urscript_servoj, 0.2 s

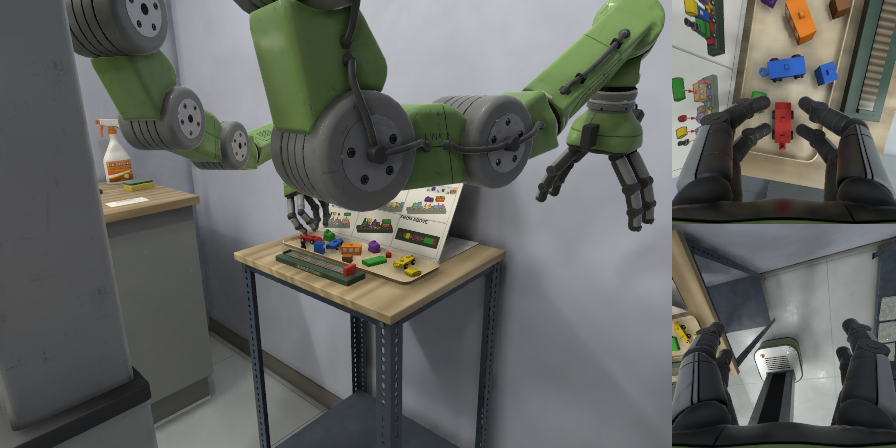R joints 13 11 65 44 127 148 -149, 591 -288 205, 14 9 -99, -19 -97 -11, 126, tips 18 -74 147, 18 74 147, -18 74 147, -18 -74 147. L joints 28 29 28 38 156 127 119, 583 361 54, 6 -37 -93, -99 -16 0, 30, tips 18 23 147, 18 -23 147, -18 -23 147, -18 23 147. Torso joints 770. Base. Camera -179 -492 389, 67 68 -28, 70 -71 -4
servoj([0.2345, 0.1910, 1.1310, 0.7695, 2.2165, 2.5893, -2.6015]) # right
rq_move(0) # right
set_thumb([0.018, -0.074, 0.147]) # right
set_index([0.018, 0.074, 0.147]) # right
set_middle([-0.018, 0.074, 0.147]) # right
set_ring([-0.018, -0.074, 0.147]) # right
servoj([0.4879, 0.5013, 0.4926, 0.6683, 2.7311, 2.2165, 2.0797]) # left
rq_move(194) # left
set_thumb([0.018, 0.023, 0.147]) # left
set_index([0.018, -0.023, 0.147]) # left
set_middle([-0.018, -0.023, 0.147]) # left
set_ring([-0.018, 0.023, 0.147]) # left
set_torso([0.770])
set_base([0.000, 0.000, 0.0000])

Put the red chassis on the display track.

servoj([0.4874, 0.5132, 0.4491, 0.6654, 2.7635, 2.1584, 2.1025]) # left
set_thumb([0.018, 0.024, 0.147]) # left
set_index([0.018, -0.024, 0.147]) # left
set_middle([-0.018, -0.024, 0.147]) # left
set_ring([-0.018, 0.024, 0.147]) # left
set_base([0.000, 0.000, -0.0001])
